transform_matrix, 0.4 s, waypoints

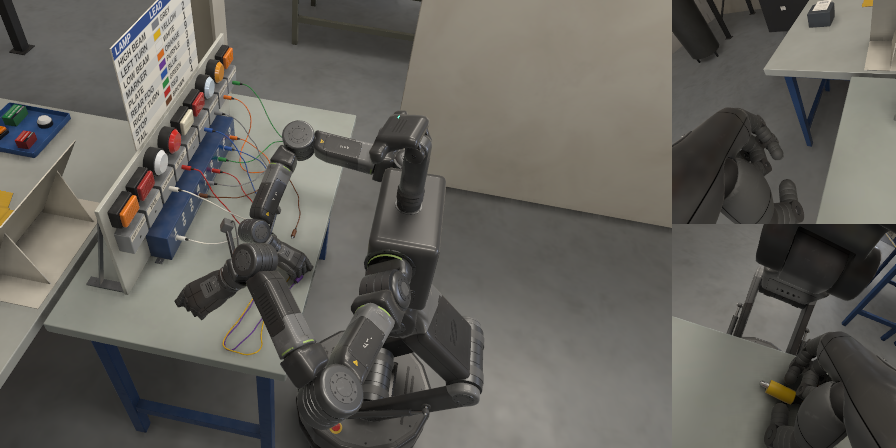R 296 -19 -3, -5 -24 -97, -99 17 1, 12, tips 17 28 107, 17 66 108, 7 44 74, -10 40 66, -22 39 60. L 431 340 279, 22 -26 -94, -75 -66 0, 12, tips 17 -28 106, 18 -66 107, 7 -44 74, -10 -40 66, -22 -39 60. Base. Camera 67 969 1299, 8 -68 -73, -98 -20 8
right matrix: -0.159 -0.986 -0.047 0.296 -0.956 0.166 -0.243 -0.019 0.247 0.007 -0.969 -0.003; gripper: 0.012; thumb: 0.017 0.028 0.107; index: 0.017 0.066 0.108; middle: 0.007 0.044 0.074; ring: -0.010 0.040 0.066; little: -0.022 0.039 0.060
left matrix: 0.621 -0.751 0.224 0.431 -0.704 -0.661 -0.260 0.340 0.343 0.003 -0.939 0.279; gripper: 0.012; thumb: 0.017 -0.028 0.106; index: 0.018 -0.066 0.107; middle: 0.007 -0.044 0.074; ring: -0.010 -0.040 0.066; little: -0.022 -0.039 0.060
base: 0.000 0.000 0.000

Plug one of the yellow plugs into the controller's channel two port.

right matrix: -0.159 -0.986 -0.045 0.296 -0.955 0.165 -0.246 -0.019 0.250 0.004 -0.968 -0.004; gripper: 0.004; thumb: 0.017 0.033 0.107; index: 0.018 0.060 0.108; middle: 0.007 0.044 0.073; little: -0.021 0.039 0.060
left thumb: 0.018 -0.027 0.106; index: 0.017 -0.067 0.107
